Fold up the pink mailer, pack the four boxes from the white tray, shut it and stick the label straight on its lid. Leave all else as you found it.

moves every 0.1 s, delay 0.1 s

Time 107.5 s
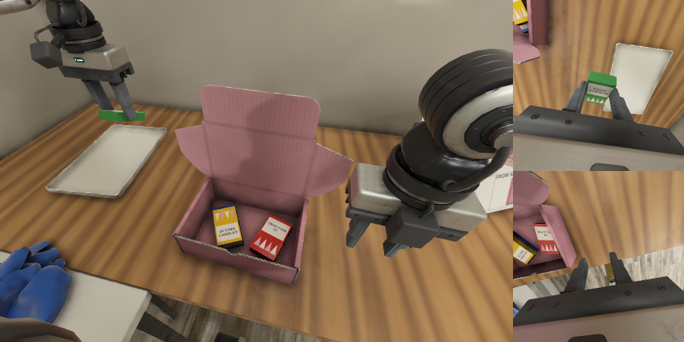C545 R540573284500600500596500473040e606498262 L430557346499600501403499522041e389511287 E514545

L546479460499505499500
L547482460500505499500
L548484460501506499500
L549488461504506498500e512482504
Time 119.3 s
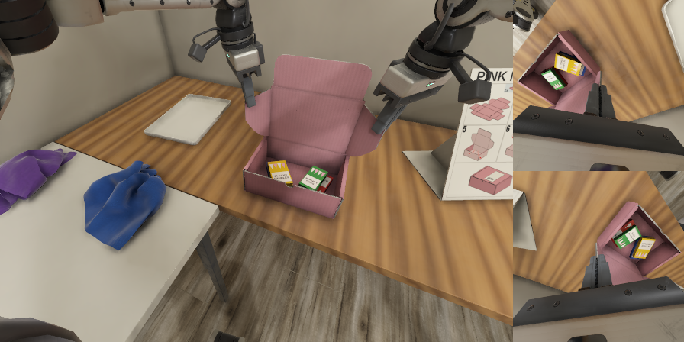C545 R561562341492598516411500455002e596494268 L496562367516598506466500594002e435505313 E514545

R493500500500515500500e497500503 L502500491499481500500
R493500500500515500500e494496502 L503500491500481500500
R492500500501515500500 L503500491501481500500
R492501498502514500500 L503501490502482499500
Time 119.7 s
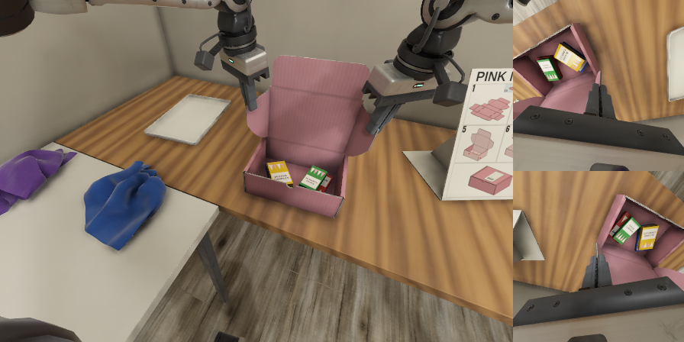C545 R558562341496598517403500475002e595494269 L497562363514598511441500581002e434500311 E514545

R492502498504514499500e497495499 L503501489503482498500
R492503497505514499500e500498499 L503502488504482497500
R492503497506513500500 L503503488505483497500
R492504496507513500500 L503504488506483496500
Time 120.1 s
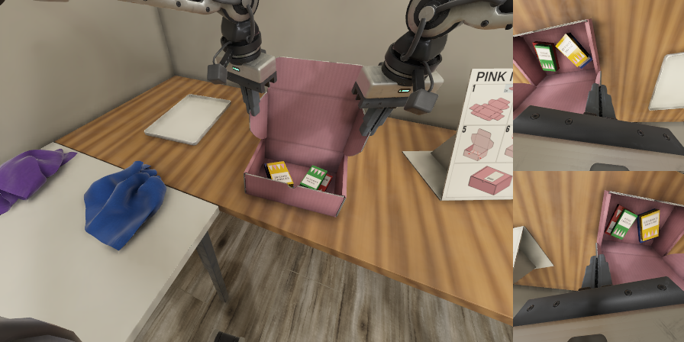C545 R555563340501597523400502496002e593492269 L498563358512597519422498562002e432496308 E514545

R491505496508513499500e496494498 L502504488506483496500e496492494
R491505495509512499500e499498499 L502505488507484495500e495497496
R492506496510511500500e498497498 L503506489508484495500e495500498
R493507495511510500500e498497499 L503507488509485494500e495502500
